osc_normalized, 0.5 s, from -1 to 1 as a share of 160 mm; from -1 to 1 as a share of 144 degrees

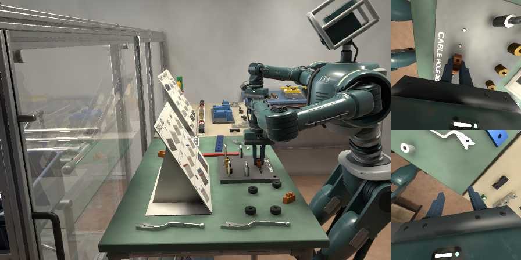R 300 -399 136, 0 -1 -100, 77 -64 1, 56. L 352 52 36, 0 -1 -100, 100 -1 0, 15. Base. Camera 546 1376 493, 3 -97 -24, -100 -2 -4

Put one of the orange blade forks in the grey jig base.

[0.000, 0.000, 0.000, 0.000, 0.000, 0.000, -0.01, 0.000, 0.000, -0.022, 0.000, 0.000, 0.000, 0.27, 0.000, 0.000, 0.000]
